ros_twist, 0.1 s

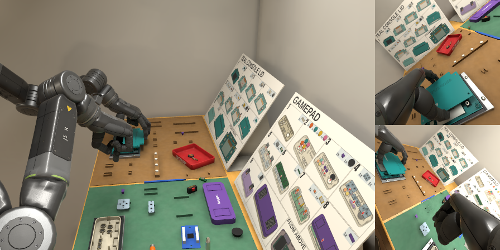R 376 -148 131, 0 0 -100, 98 22 0, 0, tips 21 44 80, 17 47 124, 6 43 74, -10 40 66, -22 38 60. L 477 154 35, 2 0 -100, -97 25 -2, 79, tips 15 1 124, 24 -93 125, 6 -93 125, -10 -43 56, -22 -42 50. Base. Camera 279 -889 538, 33 85 -41, 93 -36 -1

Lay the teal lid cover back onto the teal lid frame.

right_twist: {linear: {x: 0.000, y: 0.000, z: 0.000}, angular: {x: 0.00, y: 0.00, z: 0.00}}
right_gripper: {position: 0.000}
right_thumb: {thumb_x: 0.000, thumb_y: 0.000, thumb_z: 0.000}
right_index: {index_x: 0.000, index_y: 0.000, index_z: 0.000}
right_middle: {middle_x: 0.000, middle_y: 0.000, middle_z: 0.000}
right_ring: {ring_x: 0.000, ring_y: 0.000, ring_z: 0.000}
right_little: {little_x: 0.000, little_y: 0.000, little_z: 0.000}
left_twist: {linear: {x: -0.047, y: 0.014, z: -0.025}, angular: {x: 0.03, y: -0.02, z: 0.02}}
left_gripper: {position: 0.064}
left_thumb: {thumb_x: 0.000, thumb_y: -0.009, thumb_z: 0.000}
left_index: {index_x: 0.000, index_y: 0.000, index_z: 0.000}
left_middle: {middle_x: 0.000, middle_y: 0.000, middle_z: 0.000}
left_ring: {ring_x: 0.000, ring_y: 0.000, ring_z: 0.000}
left_little: {little_x: 0.000, little_y: 0.000, little_z: 0.000}
cmd_vel: {linear: {x: 0.000, y: 0.000}, angular: {z: 0.00}}
